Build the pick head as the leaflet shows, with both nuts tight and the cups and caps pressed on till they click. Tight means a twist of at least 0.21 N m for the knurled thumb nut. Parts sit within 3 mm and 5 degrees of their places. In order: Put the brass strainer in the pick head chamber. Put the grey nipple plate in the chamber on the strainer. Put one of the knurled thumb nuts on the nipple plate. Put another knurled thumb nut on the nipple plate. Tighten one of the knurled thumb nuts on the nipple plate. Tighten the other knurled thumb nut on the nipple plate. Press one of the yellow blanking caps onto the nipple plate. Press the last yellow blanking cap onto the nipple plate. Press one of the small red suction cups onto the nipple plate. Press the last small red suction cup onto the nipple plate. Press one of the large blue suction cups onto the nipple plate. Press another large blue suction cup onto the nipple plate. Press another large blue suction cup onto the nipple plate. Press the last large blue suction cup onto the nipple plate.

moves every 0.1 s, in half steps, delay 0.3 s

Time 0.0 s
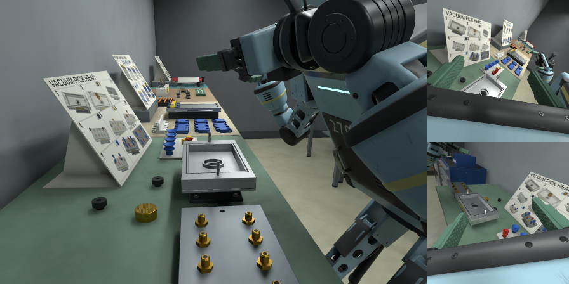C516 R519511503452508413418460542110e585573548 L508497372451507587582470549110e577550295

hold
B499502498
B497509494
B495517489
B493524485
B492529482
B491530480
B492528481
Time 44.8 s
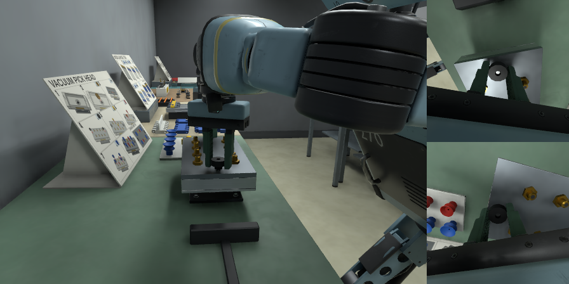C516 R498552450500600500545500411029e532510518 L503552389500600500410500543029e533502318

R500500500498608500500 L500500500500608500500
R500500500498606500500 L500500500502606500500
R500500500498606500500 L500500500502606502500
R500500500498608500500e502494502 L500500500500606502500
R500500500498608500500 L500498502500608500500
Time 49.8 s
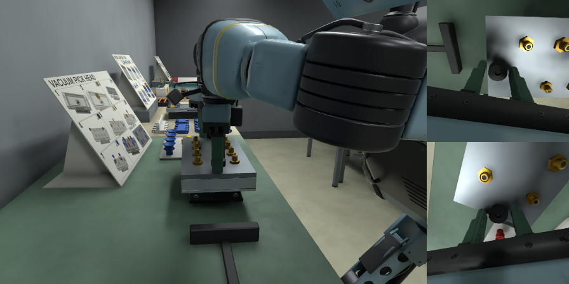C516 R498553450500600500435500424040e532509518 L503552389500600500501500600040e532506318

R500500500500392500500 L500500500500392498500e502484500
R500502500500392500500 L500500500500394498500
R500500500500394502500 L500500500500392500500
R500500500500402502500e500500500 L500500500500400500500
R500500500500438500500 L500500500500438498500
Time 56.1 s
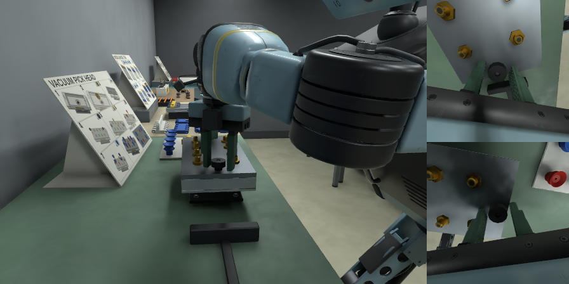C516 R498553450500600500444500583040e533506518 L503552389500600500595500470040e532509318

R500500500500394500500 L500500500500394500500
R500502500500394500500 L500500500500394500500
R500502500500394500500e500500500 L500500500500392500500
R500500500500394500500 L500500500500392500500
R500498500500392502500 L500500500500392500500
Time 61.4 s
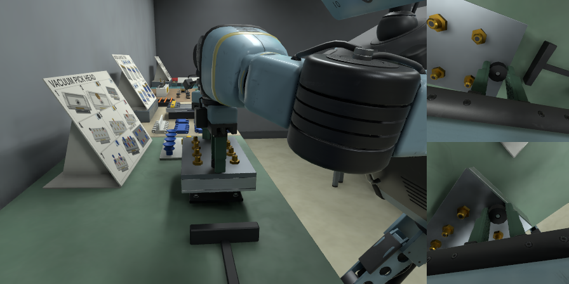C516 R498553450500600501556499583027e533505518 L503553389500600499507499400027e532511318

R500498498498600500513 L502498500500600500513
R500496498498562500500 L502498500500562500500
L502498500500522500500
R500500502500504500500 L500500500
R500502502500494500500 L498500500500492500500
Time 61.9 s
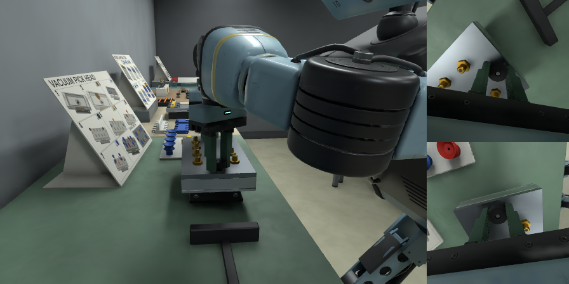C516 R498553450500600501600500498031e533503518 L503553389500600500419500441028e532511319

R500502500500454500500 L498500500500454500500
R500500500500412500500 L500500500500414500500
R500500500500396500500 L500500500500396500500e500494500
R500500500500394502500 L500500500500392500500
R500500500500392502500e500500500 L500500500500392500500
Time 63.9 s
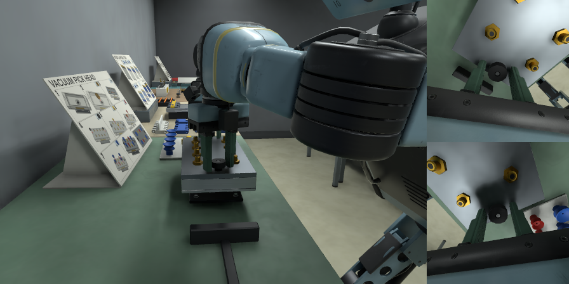C516 R498553449500600500400500505040e532508518 L503553389500600500582500558040e532508318

R500502500500392500500 L500500500500394500500e502488496
R500500500500394502500 L500500500500394500500
R500500500500394502500 L500498500500392500500
R500500500500394500500 L500500500500394498500
R500500500502392500500 L500500500500394498500
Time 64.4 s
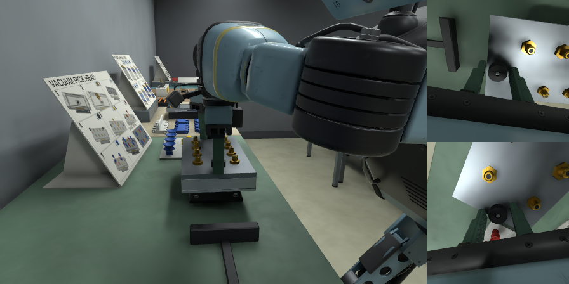C516 R498553449500600500444500417040e532509518 L503553389500600500493500600040e532506318

R500500500502394500500 L500500500500392500500
R500500500500394500500e500500500 L500500500500392500500
R500500500500400500500 L500500500500400498500
R500500500500438500500 L500500500500438498500
R500502500500478500500
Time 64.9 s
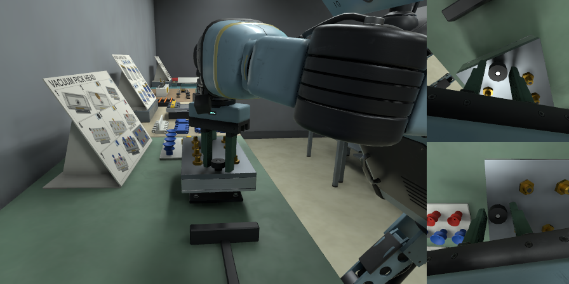C516 R498553449500600500542500409040e532511518 L503553389500600500411500545040e533504317

hold
R500500500500502500492 L500500500500500500492
hold
R500500500500500500492 L500500500500500500492
R500500500500500500492
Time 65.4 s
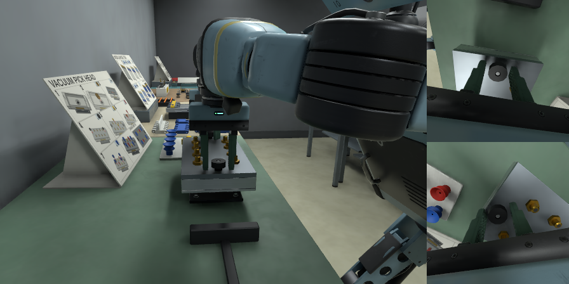C516 R498553449500600500579500439040e532512518 L503553389500600500400500499040e533504317

L500500500500500500492
R500500500500500500492
L500500500500500500492
R500500500500500500492
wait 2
R500500500500546500500 L500500500500546500500
R500500500500590500500 L500500500500592500500e500500500
R500500500500604500500e502492502 L500500500500606502500
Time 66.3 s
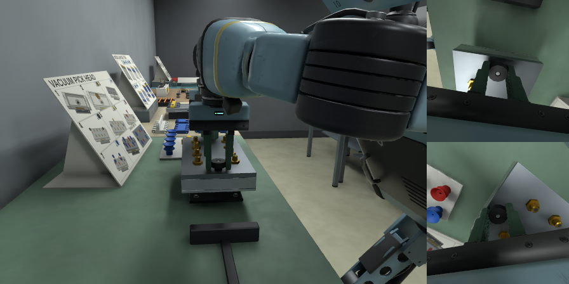C516 R498553450500600500579500439028e532512518 L503553389500600500400500498028e533504317

R500500500500606500500 L500500500500606502500
R500500500500608500500 L500500500500608502500
R500498500500608500500 L500500500500608502500
R500498500500608500500e502492502 L500500500500608502500
R500498500498608500500 L500500500502608500500
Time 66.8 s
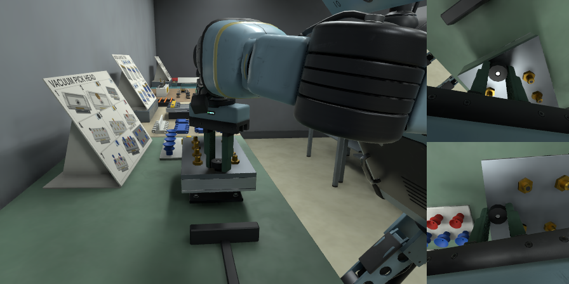C516 R498553449500600500517500401028e532511518 L503553389500600500426500567028e533504318

R500498500498606500500 L500500500502606500500
R500498500498606500500 L500500500502606502500
R500498500500606500500e502492502 L500500500502608502500
R500498500500606500500 L500500500500608500500
R500498500500608500500 L500500500500606500500
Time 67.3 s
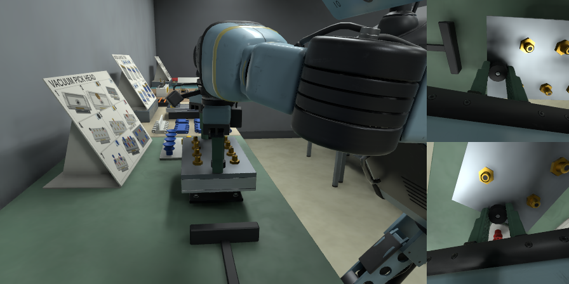C516 R498554449500600500424500435028e532510518 L503553389500600500519500598028e532507318

R500498500498608500500e503492504 L500500500500606500500
R502498500498606500500 L502500500500608500500e500500500
R502498500500606498500 L502500500502608500500
R500498500500608498500 L502500500502608500500
R500498500500608498500 L500500500500608500500
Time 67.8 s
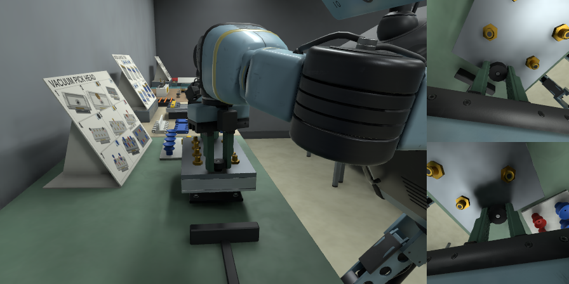C516 R498554449500600500405500531028e532508518 L503553389500600500594500534028e532509318

R500498500500608498500 L500500500500608502500
R500498500498606498500e500490498 L502500500500606502500
R500498500498606500500 L502500500500606500500
R500498500498606500500 L502500500500608500500
R500498500498608500500 L500500500500608500500
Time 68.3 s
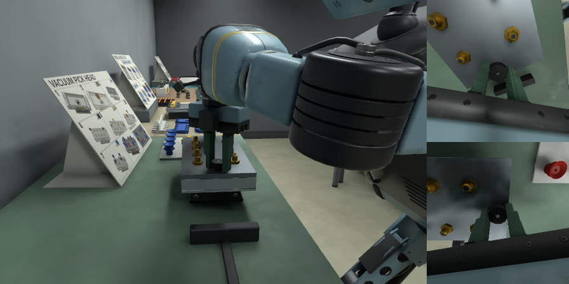C516 R498554450500600500477499597027e532507518 L503553389500600500578500437028e532510318

R500498500498610500500e500490498 L500500500500608500500
R502498500500610500500 L500500500500610502500
R502498500500602498500 L502500500500604502500
R500498500498566500492 L502500500502566500500e500498498
L500500500500524500492
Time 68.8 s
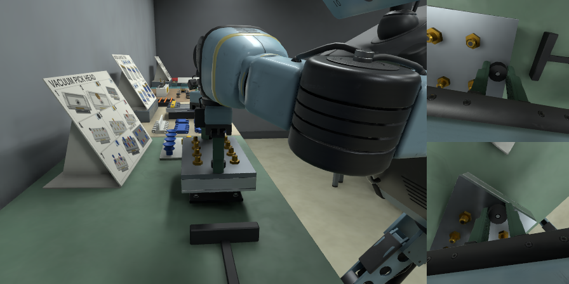C516 R498554450500600500570500571028e533505518 L503553389500600500488500401028e532511318

R500498500500506500492 L500500502500506500492
hold
hold
hold
hold
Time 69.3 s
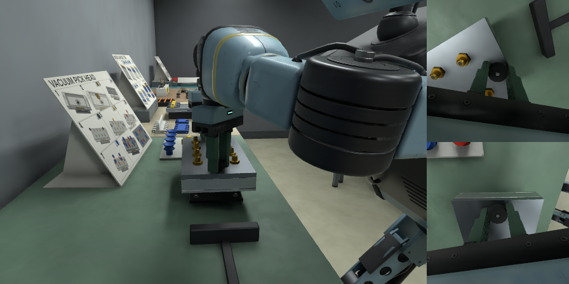C516 R498553449500600500595500530029e533505518 L503553389500600500442500418029e532511318

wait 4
R500498500500546500500e500490498 L500500502500546500500
R500498500500584500500 L500500502500584500500
R500498502500560500500 L500500500500560500500
R500498502500524500500 L502500500502522500500
hold
hold
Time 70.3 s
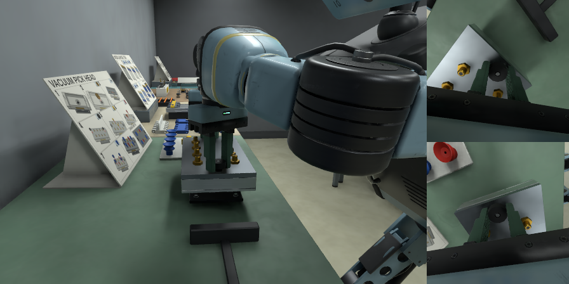C516 R498553449500600500600500494029e533504518 L503553389500600499417500444028e532511319

R500498502500502500517 L502500500500502500518
hold
hold
L498500500
hold
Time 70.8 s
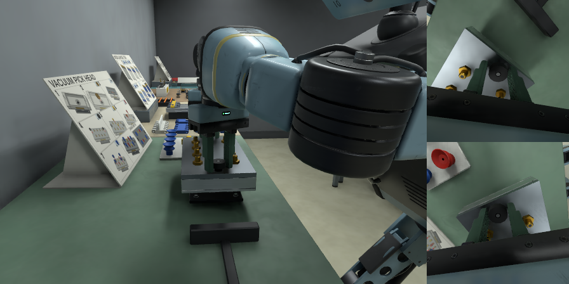C516 R498553450500600500599500489040e533504518 L503553389500600500414500448042e532511318

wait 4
R500502500
hold
hold
hold
R502486500 L500482500
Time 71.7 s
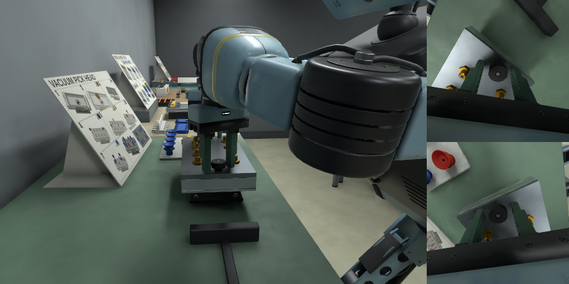C516 R498553450500600500599500488046e533504518 L503553389500600500414500449046e532512318

R500468502500498500488 L500468498500496500500
R494456517500486500500 L503466492500474500500
R485460538500472500500 L506472483498450498500
R473486565506452501500 L509476475497432496500e511464481
R465516586514438502500 L510482471497420494500e513460477
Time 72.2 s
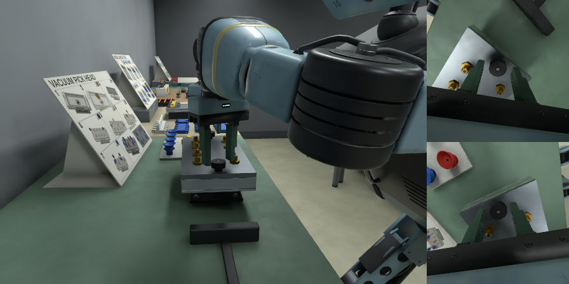C516 R498549450500600500600500490035e533502518 L503549389500600500416500445046e532510318

R462530594518432504500 L510486471497416492500e513470477
R459530596519430509500 L512488471497416492500
R458530593517430510500e535512541 L512484471497414492500
R458532593515432512500e539512541 L512486471499414490500
R458530591514432514500e547516544 L510486473501416490500
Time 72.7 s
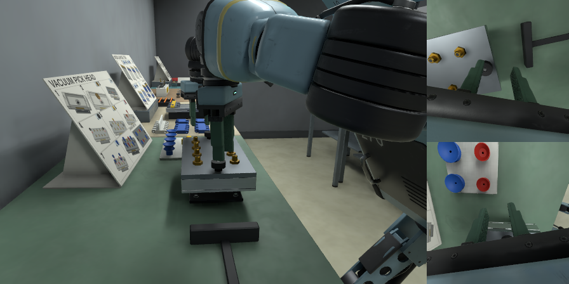C516 R489549471496599509591500542034e538503525 L506543381505600499472500404046e535502313

R458530587512432514500e547518542 L509486475503416490500
R459530581510434515500 L509484475505416493500
R464530572508442517500 L510486473505416493500
R476526545508464519500 L507484475507416493500
R487526521506486517500 L505486474507414493500e534490456
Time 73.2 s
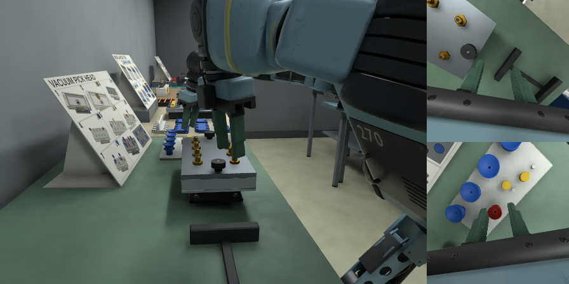C516 R478558496477596512547500588034e550508536 L509539374512599507551500414046e539499305

R496516503503496510500 L506486472509416495500
L506486472508416497500
L504486472508416499500
L504484472508414499500
L504486472508416501500
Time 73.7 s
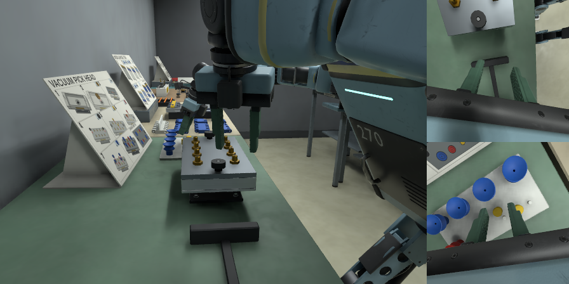C516 R473564504462592510525500597034e558512542 L511535366505598522598500478046e548498293

L502486470508416503500
L502486470508414503500
L502484468507414505500
L502484466505416507500
L502486466505416507500e523478491
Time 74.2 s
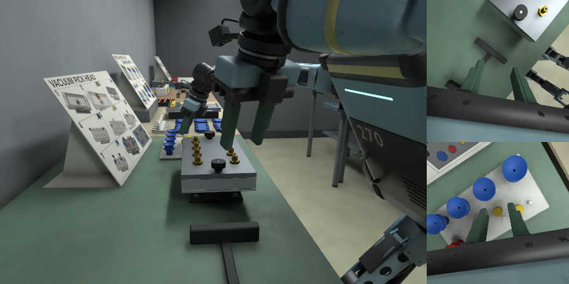C516 R473564504462592510525500597034e558512542 L512531359483595524583500556046e559496282

L504492470503420506500e514476498
L503498474501430508500e506480503
L500508482501454508500
L500514488501478508500
L501512492
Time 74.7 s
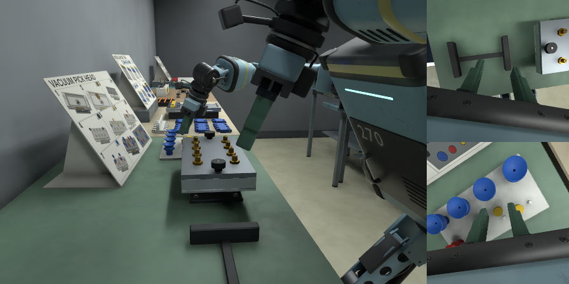C516 R473564504462592510525500597034e558512542 L512528350463593507519500598046e567492278

hold
L500502500500500500500
hold
R500502500
R498510498
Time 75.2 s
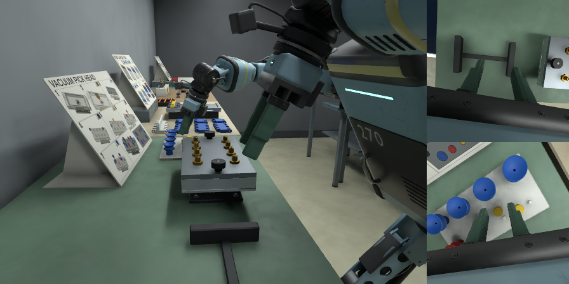C516 R473564504462592510525500597034e558512542 L512530347458591501503500600046e568492277

R499520496
R499528496
R498530498
R500526500
R500522500
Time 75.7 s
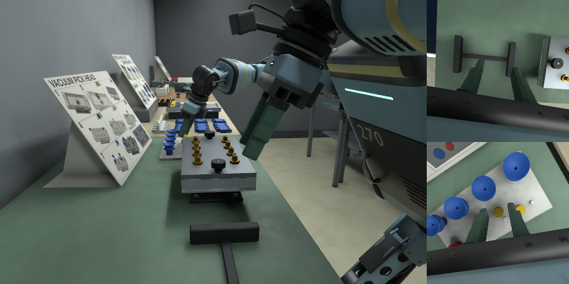C516 R473567504462592510526500597034e558512542 L512530347458591501503500600046e568492277

R500512500
hold
hold
R500500500500500500466
hold
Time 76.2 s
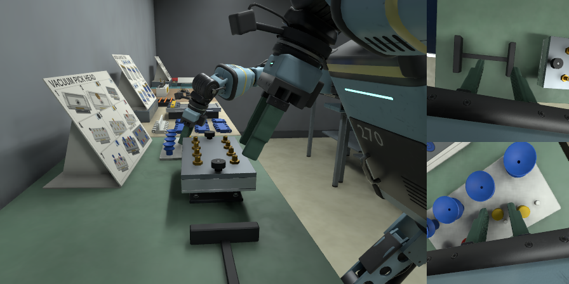C516 R473573504462592510525500597034e557514542 L512530347458591501503500600046e568492277

hold
hold
hold
hold
R500484500
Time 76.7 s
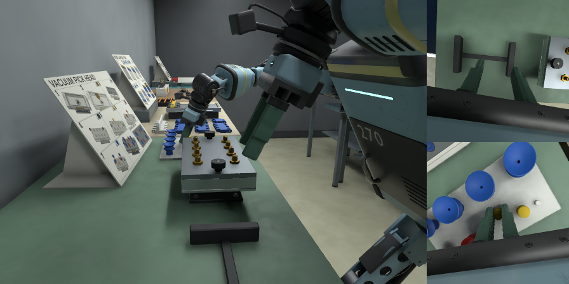C516 R473573504462592510525500597013e557514542 L512530347458591501503500600046e568492277

R501464496
R505444478500496500500
R508434457500490500500
R511444429500484500500
R516460407500478500500e469478478 L500500500
R520468396500476500500
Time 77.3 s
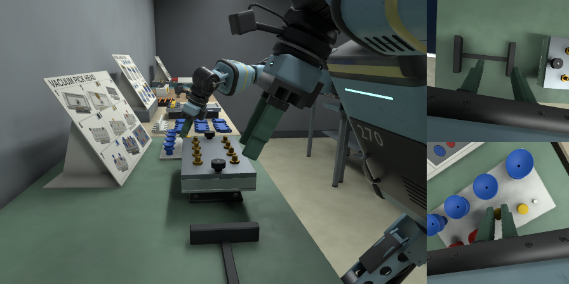C516 R473565502462592510524500597012e557512542 L512530347458591501503500600046e568492277

R520470396500476498500
R519470398500476498500
R519470398500476500500
R519470398498476500500e457478456
R519470398498476500500e460476452
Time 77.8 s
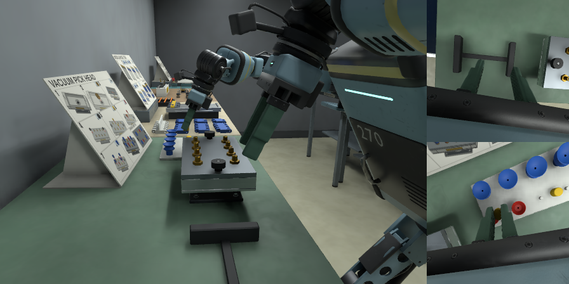C516 R478554477461592502505499600012e549507535 L512530347458591501503500600046e568492277

R520470396500476500500e458476448
R522472396500476500500e457478440
R519468398500476500500e462474439 L500498500
R519470398498476500500
R519470398498476500500
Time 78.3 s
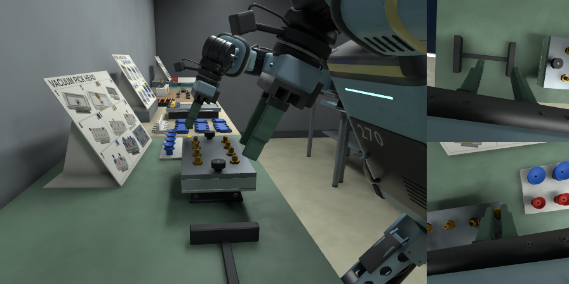C516 R483545449462592493482499598012e536502522 L512530347458591501503500600046e568492277

R519478400500474500500
R517508414500478500500
R513538433498484500500
R507546463
R502536488500498502500
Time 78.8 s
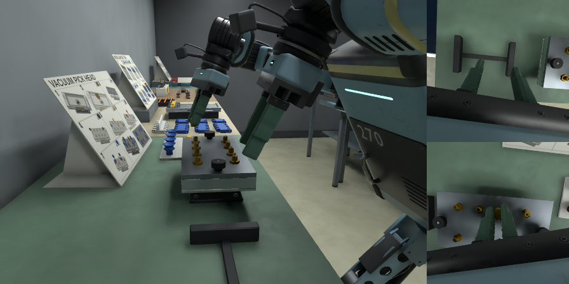C516 R489537421464592485459499591012e526496504 L512530347458591501503500600046e568492277

R502520498
hold
hold
hold
R498502502
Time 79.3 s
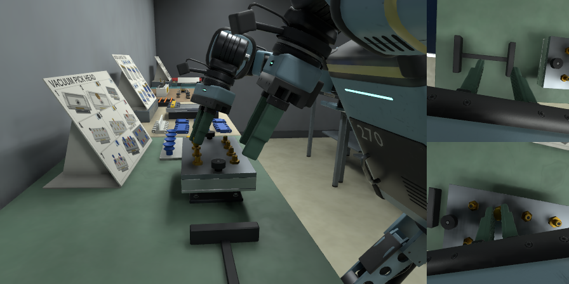C516 R491546411465592482452500588013e523501497 L512530347458591501503500600046e568492277

R496506501
R496508499
R498508500e500498500
R500510500e500498500
R500512500
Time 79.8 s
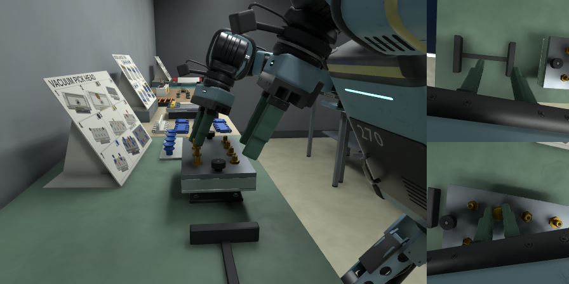C516 R490547411465592482453500588017e523501497 L512530347458591501503500600046e568492277

R500518500
R500524500
R498524500
R500518502
R498518502
